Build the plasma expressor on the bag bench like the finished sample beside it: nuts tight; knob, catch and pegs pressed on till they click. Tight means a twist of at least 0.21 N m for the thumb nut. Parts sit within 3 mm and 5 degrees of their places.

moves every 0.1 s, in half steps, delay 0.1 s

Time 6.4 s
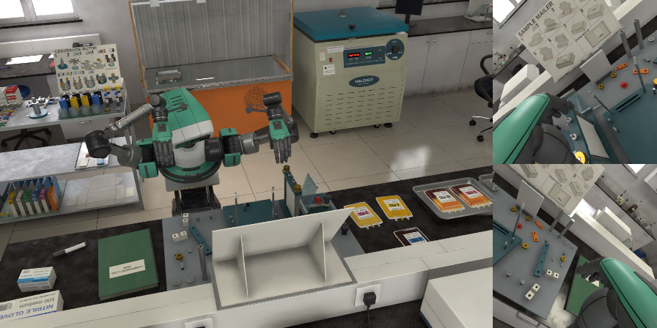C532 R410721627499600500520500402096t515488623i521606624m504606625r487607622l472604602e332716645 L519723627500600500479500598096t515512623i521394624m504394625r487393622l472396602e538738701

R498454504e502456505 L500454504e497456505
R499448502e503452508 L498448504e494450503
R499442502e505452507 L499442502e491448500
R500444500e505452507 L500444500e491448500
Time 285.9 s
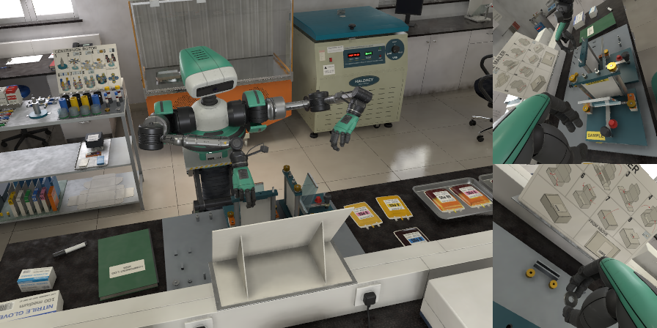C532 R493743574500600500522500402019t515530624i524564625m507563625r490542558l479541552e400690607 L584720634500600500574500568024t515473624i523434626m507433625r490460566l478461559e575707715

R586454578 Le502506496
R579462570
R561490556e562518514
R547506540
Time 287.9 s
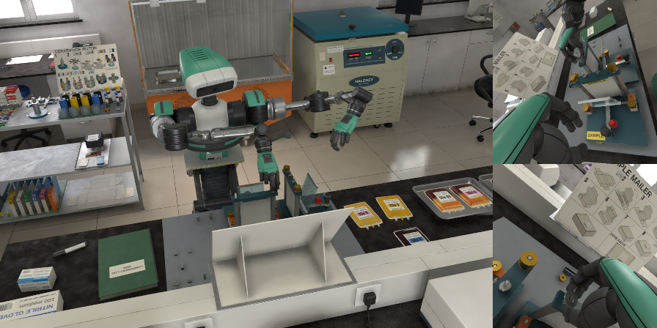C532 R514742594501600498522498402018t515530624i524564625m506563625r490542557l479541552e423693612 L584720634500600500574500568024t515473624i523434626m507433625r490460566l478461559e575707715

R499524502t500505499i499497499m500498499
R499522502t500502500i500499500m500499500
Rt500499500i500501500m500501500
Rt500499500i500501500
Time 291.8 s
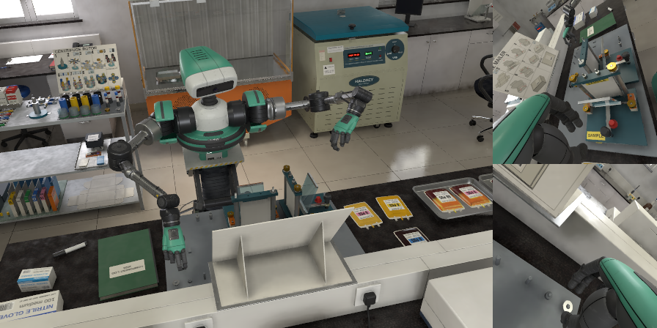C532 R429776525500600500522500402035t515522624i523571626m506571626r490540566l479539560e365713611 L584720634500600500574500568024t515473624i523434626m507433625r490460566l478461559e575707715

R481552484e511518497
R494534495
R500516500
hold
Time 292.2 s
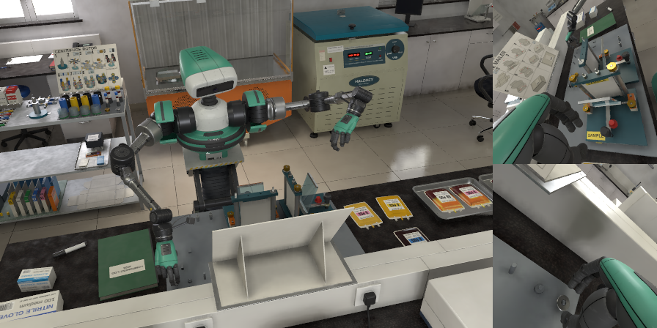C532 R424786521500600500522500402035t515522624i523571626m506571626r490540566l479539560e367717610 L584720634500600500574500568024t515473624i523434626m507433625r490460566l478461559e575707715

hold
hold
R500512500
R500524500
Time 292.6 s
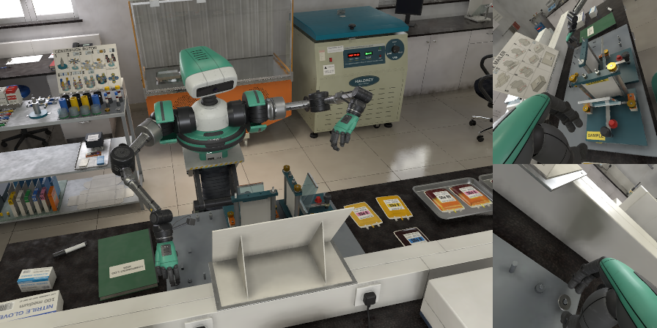C532 R424787521500600500522500402035t515522624i523571626m506571626r490540566l479539560e367717610 L584720634500600500574500568024t515473624i523434626m507433625r490460566l478461559e575707715

R500530500
R500522500t500503500i500497500m500497500
R500514500t500505500i500494500m500494500
hold
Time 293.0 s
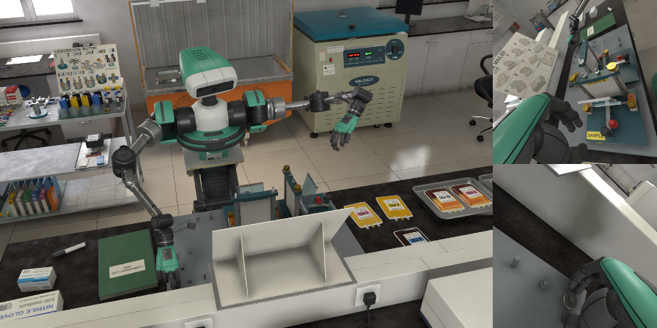C532 R424792521500600500522500402032t515523624i523570626m506570626r490540566l479539560e368720610 L584720634500600500574500568024t515473624i523434626m507433625r490460566l478461559e575707715

Rt500504500i500494500m500494500
Rt500504501i500494500m500494500
Rt500504501i500494500m500494500
Rt500499500m500494500
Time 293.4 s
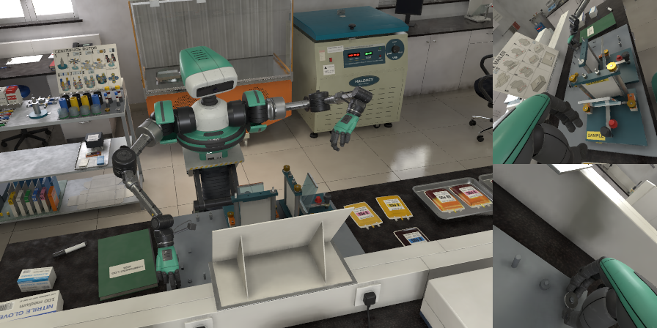C532 R424792521500600500522500402021t515527625i524563626m506563626r490540566l479539560e369720610 L584720634500600500574500568024t515473624i523434626m507433625r490460566l478461559e575707715

Rt501504499i500497499m500498499
Rt501509497i499496498m500497497r500500497l500500498
hold
R499496502t501511498i499495499m500495499r500500497l501500497
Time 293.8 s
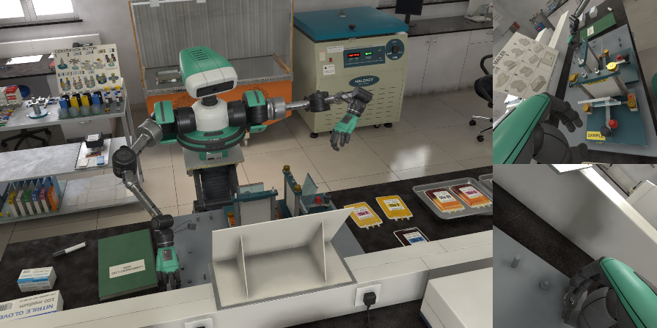C532 R424792521500600500522500402019t515528625i524562626m506562625r490540564l479539559e369720610 L584720634500600500574500568024t515473624i523434626m507433625r490460566l478461559e575707715

R499484502t501509498m500495499r500500497l501500497
R503466504r500500497
R513446514t500508498i499493498r500500497l500500498
R525432529t500508498i499494498m500496498r500501497l500501498
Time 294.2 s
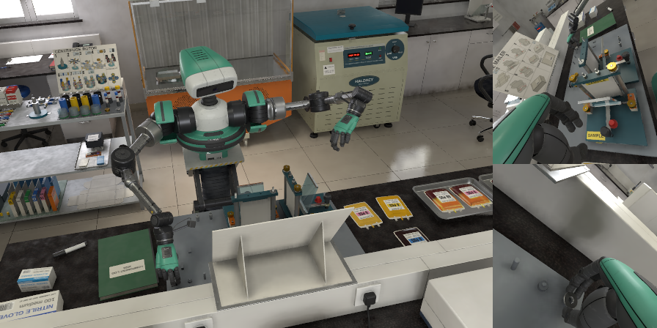C532 R424788521500600500522500402018t515528625i524562626m506561626r490540561l479539555e368719610 L584720634500600500574500568024t515473624i523434626m507433625r490460566l478461559e575707715

R540422548t500507499i499495499m500497499r500501498e478460507
R554418564l500501499e484456505
R566420577t501509498r499501500
R571422584t501510497i499495498m500496498r499501499l500501499
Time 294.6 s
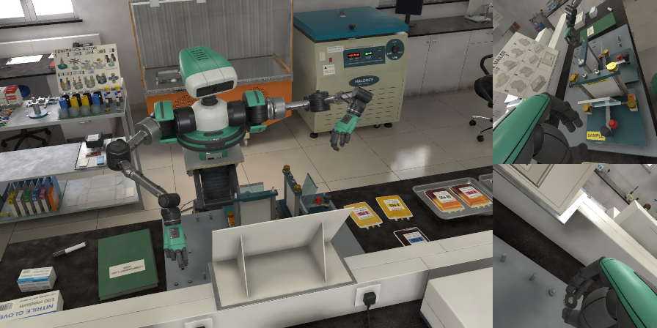C532 R433773532500600499522499402019t515528625i524562626m507561626r490541559l479540553e364712611 L584720634500600500574500568024t515473624i523434626m507433625r490460566l478461559e575707715

R573426585
R573426585t501509498r500501499
R575428586i499494498e522462493
R574428588e532460490
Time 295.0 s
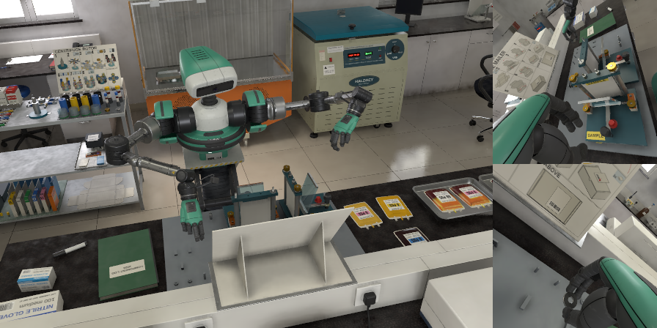C532 R447758548500600499522499402018t515528624i524562626m507560625r490542558l478541553e364706611 L584720634500600500574500568024t515473624i523434626m507433625r490460566l478461559e575707715

R574428588e540460489
R576430589e547464488
R576430587503500499500e553462489
R575436586e558458492
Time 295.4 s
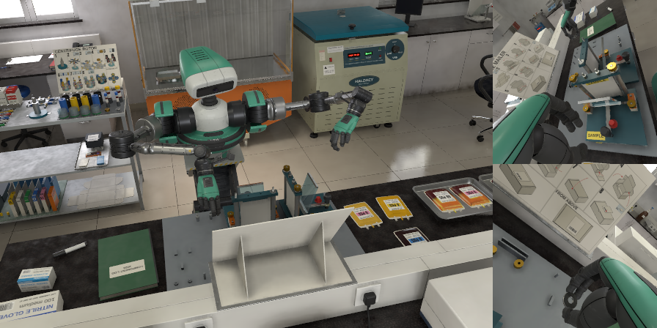C532 R462745566500600499522499402018t515528625i523562626m507560625r490542558l478541553e371698609 L584720634500600500574500568024t515473624i523434626m507433625r490460566l478461559e575708715

R567446580m499498500e557464494
R560458572
R548484559
R539502543t501508498
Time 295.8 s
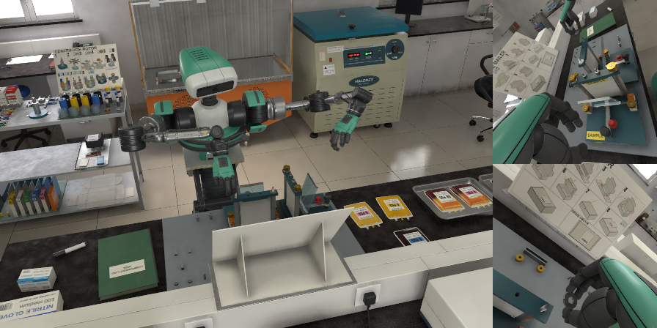C532 R475735581501600500521500402018t515528625i524562626m506561626r490542558l478541553e382691608 L584720634500600500574500568024t515473624i523434626m507433625r490460566l478461559e575707715

R521522524t501507499i500495499
R508528511r500500501l500500501
R499520502t501507498
Rt501507498m500498499
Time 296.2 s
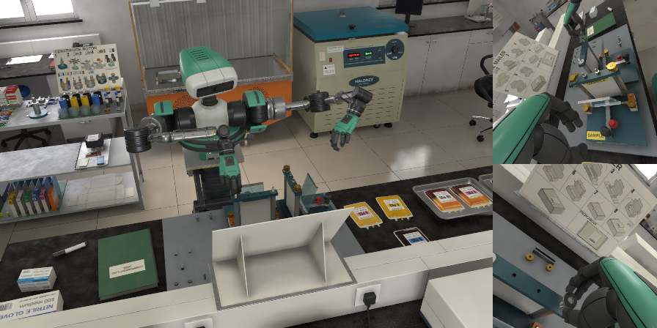C532 R479739585500600500521500402018t515528625i524562626m506561626r490542558l478541553e387692607 L584720634500600500574500568024t515473624i523434626m507433625r490460566l478461559e575707715

hold
R500500500
hold
hold
R498504499497500501500
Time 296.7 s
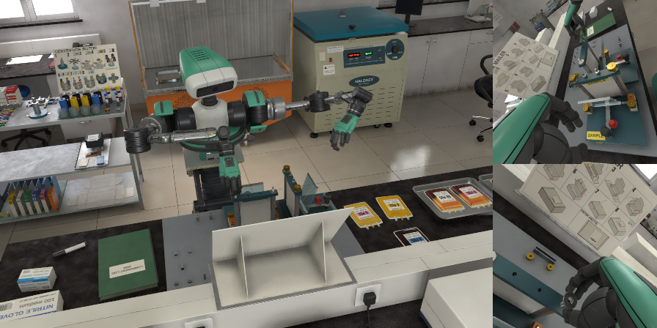C532 R478739585500600500522500402018t515528624i524562626m506561626r490542559l478541553e387692607 L584720634500600500574500568024t515473624i523434626m507433625r490460566l478461559e575707715

R496508500495500502500
R497510501496500503500
R498510499
R500508500
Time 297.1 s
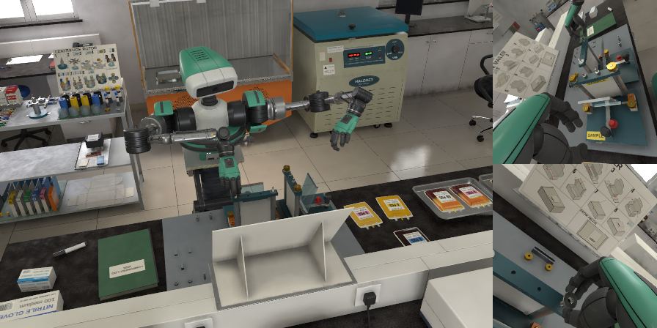C532 R478740585500600498521498402018t515528624i524562626m506561626r490542559l478541553e387692607 L584720634500600500574500568024t515473624i523434626m507433625r490460566l478461559e575707715

R500506500
hold
hold
hold
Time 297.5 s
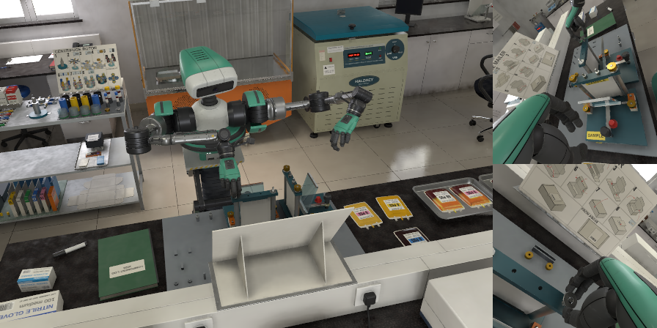C532 R478742585499600498521499402018t515528624i524562626m506561626r490542559l478541553e387693607 L584720634500600500574500568024t515473624i523434626m507433625r490460566l478461559e575707715

R500514500
R500526500t501505499i499496499m500499500r500500501
R500524500t500502500i500499500r500500501
Rt500499500i500501500m500501500r500500499
Rt500499500i500502500m500502500r500500499
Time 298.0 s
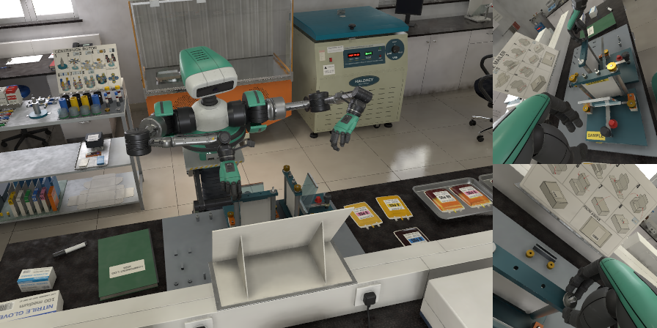C532 R478745585499600498522498402019t515528625i524562626m506560625r490542559l478541554e387695606 L584720634500600500574500568024t515473624i523434626m507433625r490460566l478461559e575707715

Rt500499500i500502500m500503501
Rt500498500i500503500m500504501
Rt500495500i500507500m500509501r500500501l500500501
Rt500495500m500512501r500498503l501498503
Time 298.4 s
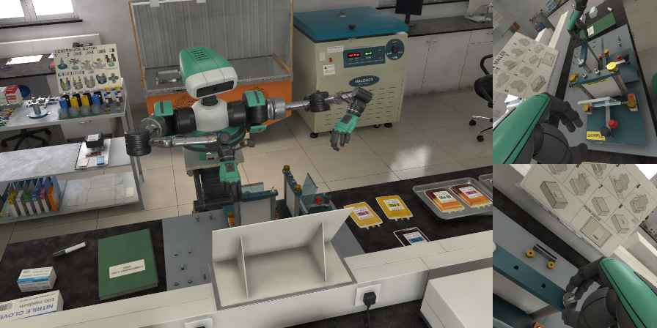C532 R478745585499600498522498402022t514526625i524564626m506561625r490542559l478541554e387695606 L584720634500600500574500568024t515473624i523434626m507433625r490460566l478461559e575707715

Rt500498500m501513501r500498504
Rt501501500m501503500l500500502
Ri499500499r500499503l500500502
Rm500497499r500500502
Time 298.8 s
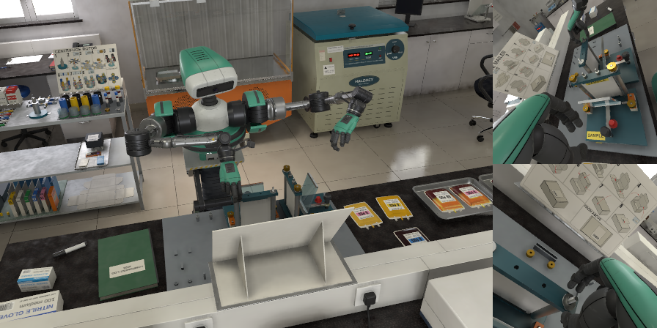C532 R478746585499600498522499402035t515522625i524571626m506574626r490540562l479540556e387695606 L584720634500600500574500568024t515473624i523434626m507433625r490460566l478461559e575707715

Rm500498500r500500502l501499503
Rr500500502l500500502
Rr500500502l500500501
hold
R500486500t500496500i500505500m500505500e496488503
R500466500500498500500e497478505
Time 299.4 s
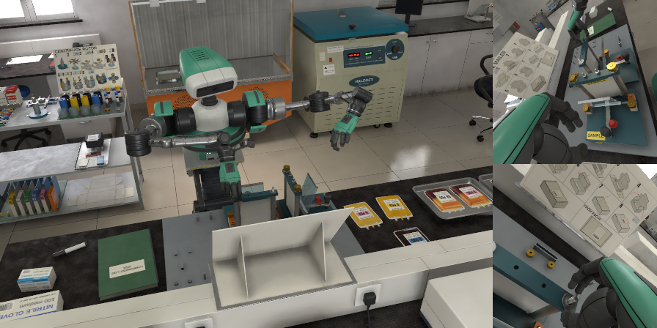C532 R478746585499600498522499402032t515523625i523570625m507570626r490540566l478539559e387695606 L584720634500600500574500568024t515473624i523434626m507433625r490460566l478461559e575707715

R503450490499488502500
R506452476497472505500i500501500
R511470461496454507500
R515496449497440510500
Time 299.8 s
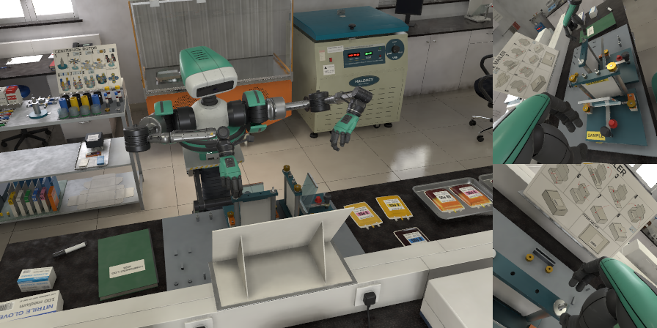C532 R479738583498600498530498405041t515519625i523575625m507575626r490540566l478539559e386691607 L584720634500600500574500568024t515473624i523434626m507433625r490460566l478461559e575707715

R520520445494432511500
R523538447492428511500e494530495
R524552449490426511500e499538493
R525560452489426508500e504542493
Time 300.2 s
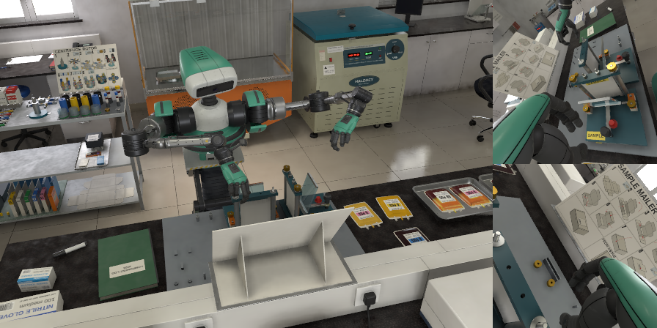C532 R482740573492599492568499427041t515519625i523575625m507575626r490540566l478539559e384696606 L584720634500600500574500568024t515473624i523434626m507433625r490460566l478461559e575707715

R524568454488426505500e511550492
R524570454487424504500
R523576456487424502500
R523578456486426502500 L500500500
